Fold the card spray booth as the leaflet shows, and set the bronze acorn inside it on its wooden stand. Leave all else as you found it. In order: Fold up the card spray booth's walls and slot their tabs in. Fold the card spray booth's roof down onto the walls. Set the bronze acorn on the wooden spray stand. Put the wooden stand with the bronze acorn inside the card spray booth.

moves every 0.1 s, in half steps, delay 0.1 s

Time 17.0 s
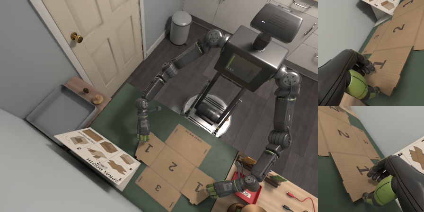C566 R486781320496595468515469406038t512518625i521570625m504571626r488571622l473574609e523740420 L585783247471595488594531512038t513482625i521429626m504429626r488429622l473426609e672737308

R533424480500486504500t507509499 L472422528496514496500t506491499
R543426474500484504500t507509499e487470481 L464424532496516496500t506491499
R546436471502484504500 L460436536496514498500t507491499
R545450473502486504500t506509499 L460452536498514498500
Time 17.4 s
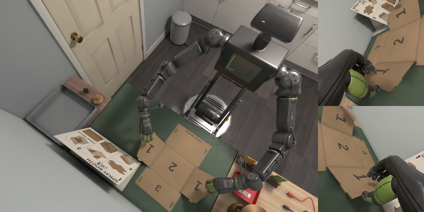C566 R492766316496595469524471408035t514521625i521570625m504571626r488571622l473574609e520734419 L580768251472595487596528502035t514479625i521429626m504429626r488429622l473426609e672732305

R529472484500488504500 L475474523498514498500t506493499e479482491
R512494497500490502500t505506499 L493494510498510498500t506494499
R491510511500492500500 L512510495498506498500t505495499
R477518519500496500500t504504499 L525520487500504500500t504496499
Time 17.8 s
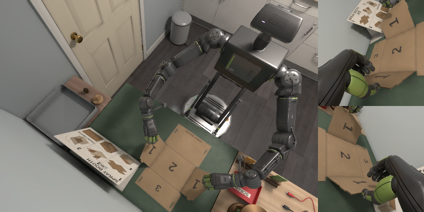C566 R497759313495595470533473410031t516525625i521570625m504571626r488571622l473574609e520731415 L575761255473595487596526493031t516475624i521429626m504429626r488429622l473426609e669728303

R470526530500498500500t502502499 L537528480t503498499
R468534536t501501499 L543534480
R464556534t497496500 L543554474t497504501
R466574528t496495501 L537574474t496505501
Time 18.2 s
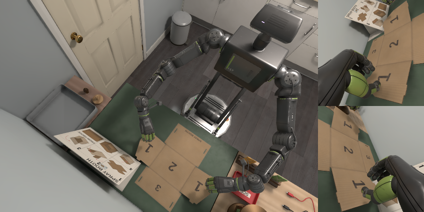C566 R491766318496595470536474410027t519528623i521570625m504571626r488571622l473574609e519732418 L582767251473596488596526491028t520472623i521429626m504429626r488429622l473426609e671730304

R483562521 L524562491t496505501
R503538516t498497501 L514536507
R509512510 L509512512
R506500506 L504502508
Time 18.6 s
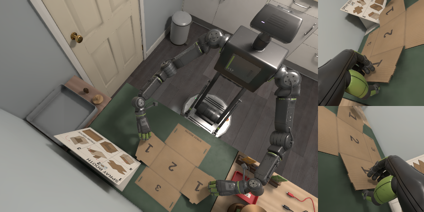C566 R487779323496595470536473410033t516523624i521570625m504571626r488571622l473574609e521736418 L587780248473595488596526491033t516477624i521429626m504429626r488429622l473426609e671734306

hold
hold
hold
hold
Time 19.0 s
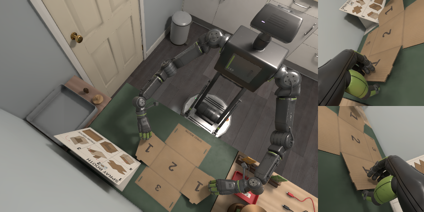C566 R487779323496595470536474410033t515522625i521570625m504571626r488571622l473574609e522736419 L588781249473595488596526491033t516477624i521429626m504429626r488429622l473426609e671735307

L502494504
hold
hold
hold
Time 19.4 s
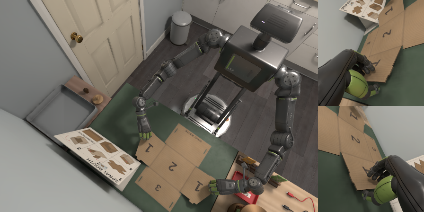C566 R487779323496595470536474410033t515522625i521570625m504571626r488571622l473574609e522736419 L588780249473595488596526491033t516477624i521429626m504429626r488429622l473426609e672735306

R498506506 L502502504
R496512508 L502506508
R504514504 L497510510
R514510495 L489510513
